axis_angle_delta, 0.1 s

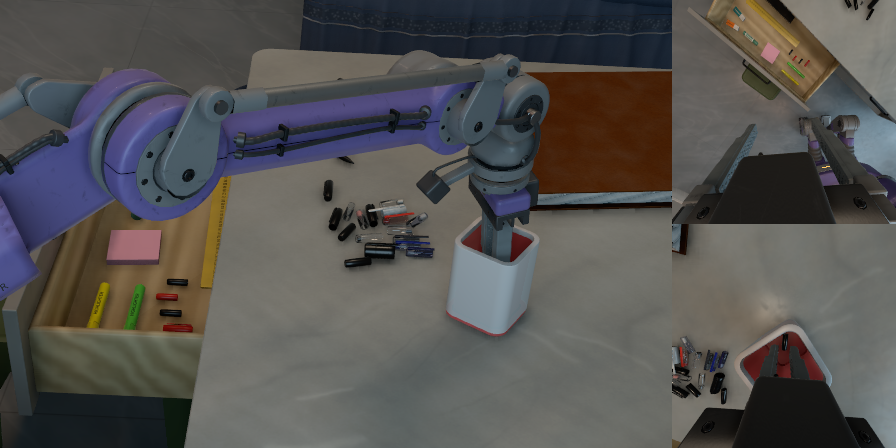R 710 -254 224, 14 -1 -99, -46 -89 -6, 16. L 400 248 533, 0 0 -100, 0 -100 0, 80. Camera -150 -820 979, 59 57 -57, 72 -70 5

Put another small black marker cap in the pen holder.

right position: 0.0 0.0 0.7
left position: 0.0 0.0 0.0
